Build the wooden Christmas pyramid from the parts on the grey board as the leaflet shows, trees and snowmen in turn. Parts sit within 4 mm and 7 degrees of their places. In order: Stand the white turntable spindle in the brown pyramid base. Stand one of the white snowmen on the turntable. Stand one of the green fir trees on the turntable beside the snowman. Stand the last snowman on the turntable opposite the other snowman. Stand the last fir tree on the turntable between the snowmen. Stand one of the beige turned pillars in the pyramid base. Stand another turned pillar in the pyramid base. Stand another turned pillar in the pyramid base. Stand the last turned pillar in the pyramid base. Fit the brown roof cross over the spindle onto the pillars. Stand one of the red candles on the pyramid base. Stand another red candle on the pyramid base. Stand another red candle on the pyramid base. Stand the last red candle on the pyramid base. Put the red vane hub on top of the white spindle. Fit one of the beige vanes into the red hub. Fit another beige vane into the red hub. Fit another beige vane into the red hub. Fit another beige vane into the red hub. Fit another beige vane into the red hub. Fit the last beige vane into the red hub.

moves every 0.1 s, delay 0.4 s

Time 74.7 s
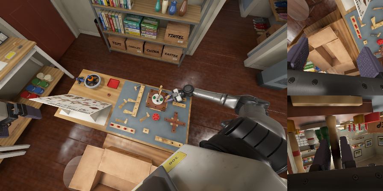C568 R546691311416550479524500403022e634621275 L395589255500600500582500557094e374555177 E465568

R521488502500499500500
R523488497500498500500
R519491483500496500500
R513495466500494500500
R507498452500493500500
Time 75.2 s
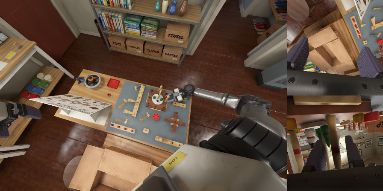C568 R548689312416550479524500403039e635619275 L395589255500600500582500557094e374555177 E465568

R502501445500492500500e511488489
R498502443500492500500e509490491
R494501442500492500500
R492501442500492500500
R489501442499491500500
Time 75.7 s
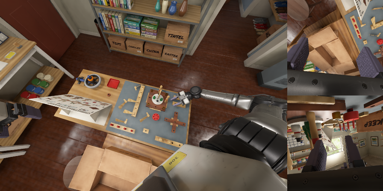C568 R556685303417550474530501405039e642610271 L395589255500600500582500557094e374555177 E465568

R488501443499489500500
R486500443500488500500
R487500445500487500500
R487500447500486500500
R490500456500486500500
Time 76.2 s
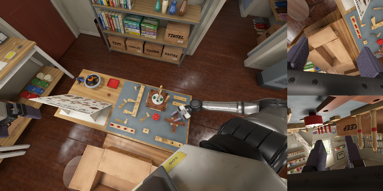C568 R553686270423550461545500411039e645607267 L395589255500600500582500557094e374555177 E465568

R493500469500488500500
R497501483499492499500
hold
R500500499
hold
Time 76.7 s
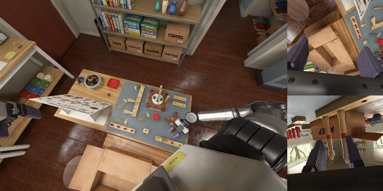C568 R546686243433550445564501423039e642613266 L395589255500600500582500557094e374555177 E465568

R500500500
R498502498
R494505494
R490508490
R488509488
R488509489
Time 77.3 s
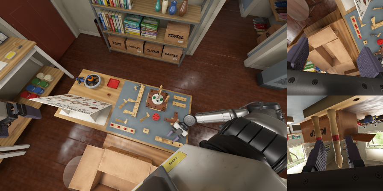C568 R545686239438550440569500428039e641616266 L395589255500600500582500557094e374555177 E465568

R490508490
R493506493
R497503497
hold
hold
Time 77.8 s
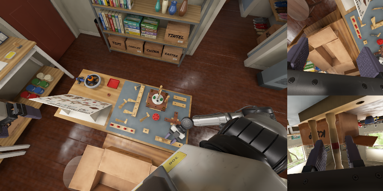C568 R541689235438550440569500428039e638622262 L395589255500600500582500557094e374555177 E465568

hold
hold
R500500500500500501462
hold
R500500500500500500500
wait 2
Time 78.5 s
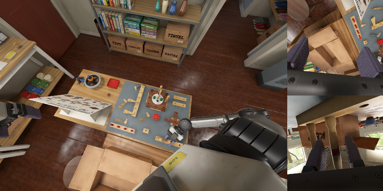C568 R539691232438550440569500428039e637624261 L395589255500600500582500557094e374555177 E465568

hold
hold
hold
R500498500
R500490500
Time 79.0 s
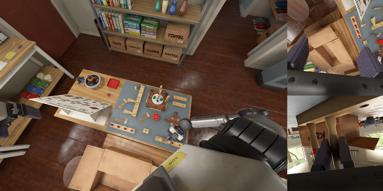C568 R539691232438550440569500428016e637624261 L395589255500600500582500557094e374555177 E465568

R500481501
R498475505501497500500
R495474512502495499500
R489474524503492499500
R484476535503490498500
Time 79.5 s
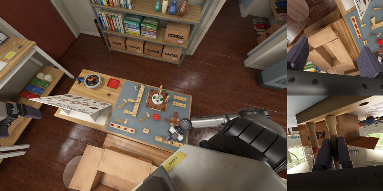C568 R539690232438550440569500428015e637624261 L395589255500600500582500557094e374555177 E465568

R480477543502488498500
R477479546502488498500
R476480547502487498500
R475481546502487498500
R475481547502487498500
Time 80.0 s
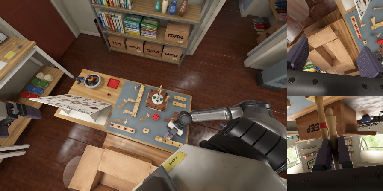C568 R536678239443553437575501434015e636620271 L395589255500600500582500557094e374555177 E465568

R475482546501486498500
R474483546500484499500
R474485545499483499500
R476488544499482499500
R479492542498482499500
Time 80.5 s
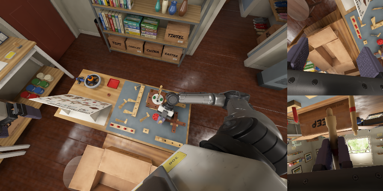C568 R523667265463558427589500454015e620627287 L395589255500600500582500557094e374555177 E465568

R483498538498482500500
R488504535497482500500e458491524
R493512534497482501500e463484525
R498520536497483501500e465481524
R504531536497485501500e467482520
